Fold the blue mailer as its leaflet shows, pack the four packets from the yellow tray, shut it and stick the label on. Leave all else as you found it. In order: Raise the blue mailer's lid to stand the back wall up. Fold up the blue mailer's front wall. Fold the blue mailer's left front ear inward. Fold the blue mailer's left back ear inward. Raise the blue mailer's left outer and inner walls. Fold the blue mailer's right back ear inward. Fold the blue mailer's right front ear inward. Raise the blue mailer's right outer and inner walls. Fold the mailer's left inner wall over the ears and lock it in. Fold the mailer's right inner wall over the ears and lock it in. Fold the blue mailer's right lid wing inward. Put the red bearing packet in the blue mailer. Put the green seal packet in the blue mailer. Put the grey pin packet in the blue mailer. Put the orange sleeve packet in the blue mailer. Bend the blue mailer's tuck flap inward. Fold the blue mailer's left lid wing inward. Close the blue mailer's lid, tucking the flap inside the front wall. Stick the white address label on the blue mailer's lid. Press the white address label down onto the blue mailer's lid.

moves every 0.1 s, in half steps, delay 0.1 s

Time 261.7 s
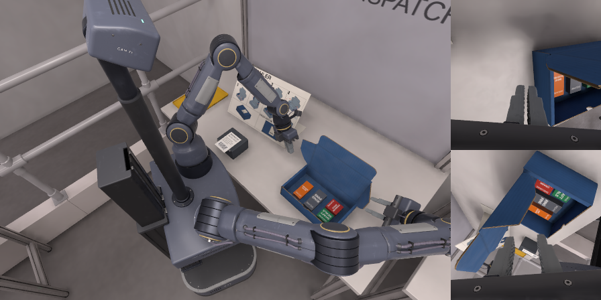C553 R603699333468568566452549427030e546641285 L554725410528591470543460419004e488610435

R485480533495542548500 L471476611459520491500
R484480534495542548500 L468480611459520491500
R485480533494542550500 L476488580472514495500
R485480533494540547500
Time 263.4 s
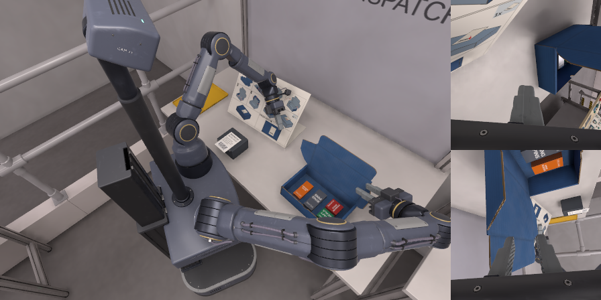C553 R598692345469553579406498465030e543635286 L547719439525571434525429434000e480621463

B497482509
B496471514
B495461519
B494452524
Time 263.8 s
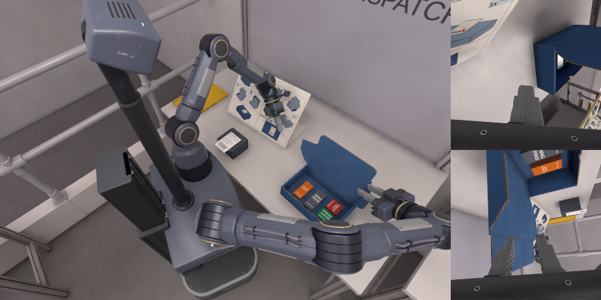C553 R599692344468553578407498463030e546635282 L546720437526570434526429435000e479621457

B493445528
B492437532
B492433534
B491430536
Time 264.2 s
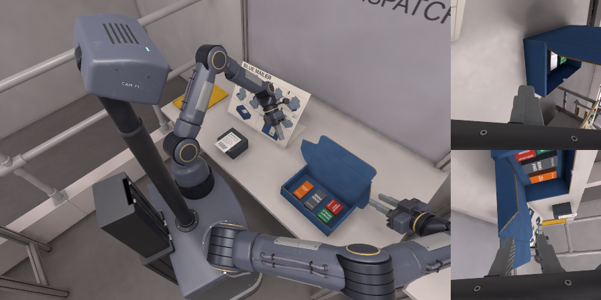C553 R605692335462553576410498457030e557635269 L545719424531570436530429436000e477621438

B491428536
B492430535
B492432534
B492436532
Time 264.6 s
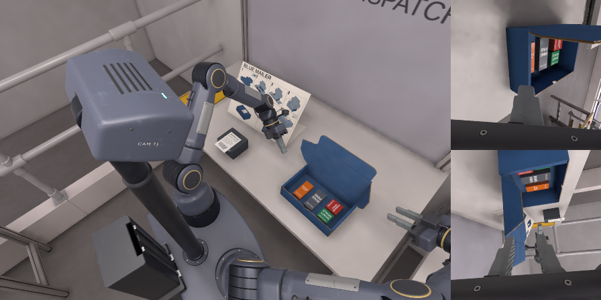C553 R614692323455553572415498448030e573635252 L546719405537571439537429440000e476621413

B492440531
B494447527
B495457522
B496466517
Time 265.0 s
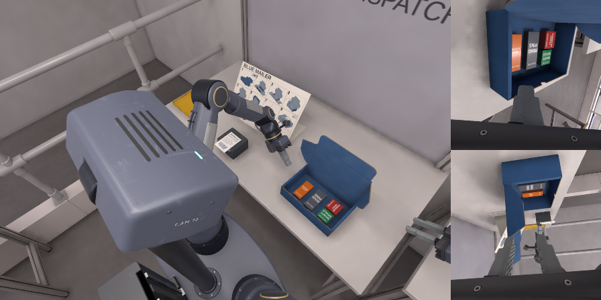C553 R624692312448553567420498439030e588635240 L548719387543571444543429444000e477621392

B496477512
B498488506
hold
hold
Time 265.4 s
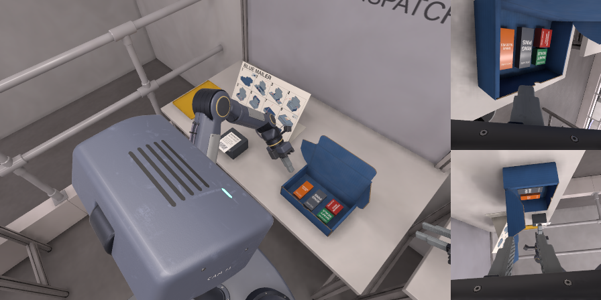C553 R628692309445553565423498436030e595635235 L549719381545571445545429445000e478621382

hold
hold
hold
hold
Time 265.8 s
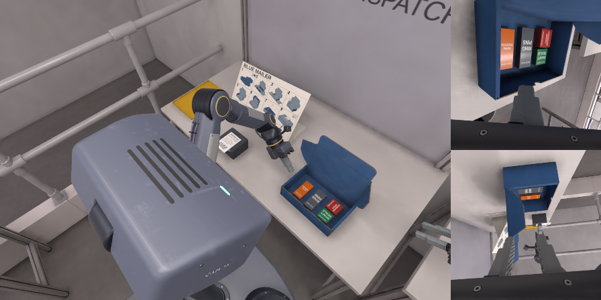C553 R628692309445553565423498437030e595635235 L549719381545571445545429445000e478621382

hold
R488480538 L503494540
R477462575 L508490580
R470450599 L510490605
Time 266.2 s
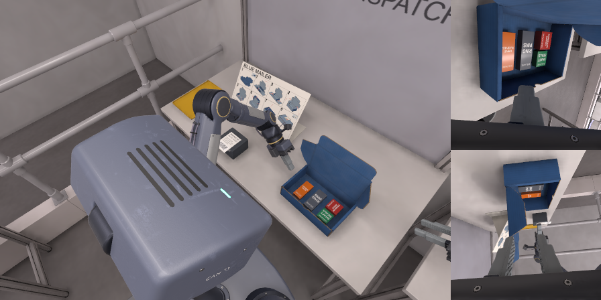C553 R628691311445553565423498437030e595635236 L550719383545571445545429445000e479622383

R470452597 L510492602
R472450595500502500500 L516490596
R472456592 L524492587
R465476588 L541494570
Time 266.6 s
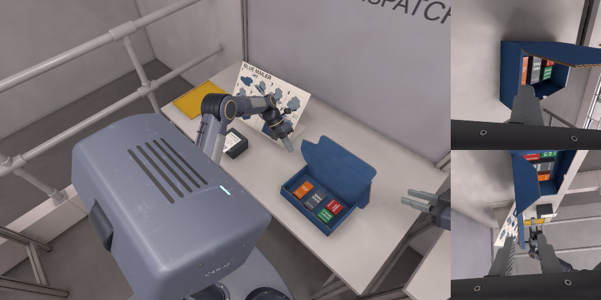C553 R622680334446553565422498437030e593632247 L553717407544571445545429445000e483632389

R460500578 L553498554
R471506547 L558498529
R488502516 L555500503501500499500
L548498474
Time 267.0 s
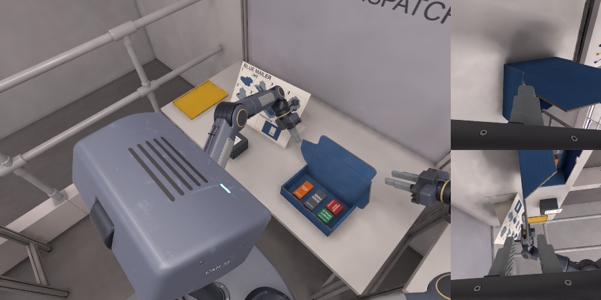C553 R616680347446553565422498437030e592632255 L564717417544571445545429445000e491645392

L538498458
L519496469
L505496486
hold
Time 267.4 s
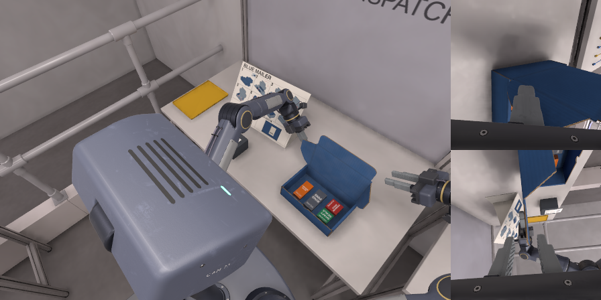C553 R616679347446553565422498437030e592632255 L570717411544571445544429445000e495644390

hold
R486512514
R472524529
R465530536
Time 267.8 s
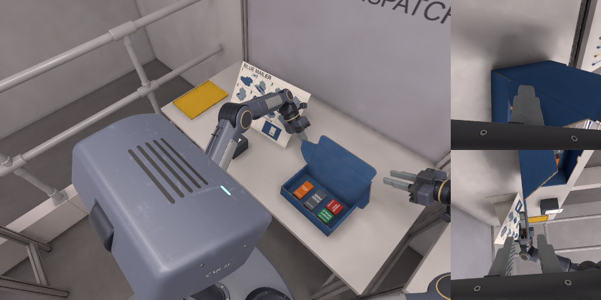C553 R614681349446553565422498437030e592632255 L571717411545571445544429445000e495644390

R469526532
R472524529
R472524529
R474524530
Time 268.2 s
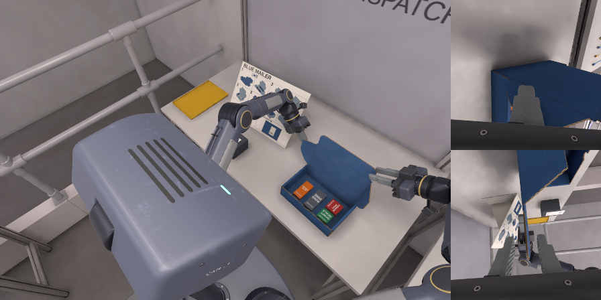C553 R608687356446553565422498437030e592633259 L571717411545571445544429445000e495644390

R472522529
R482514519
hold
hold
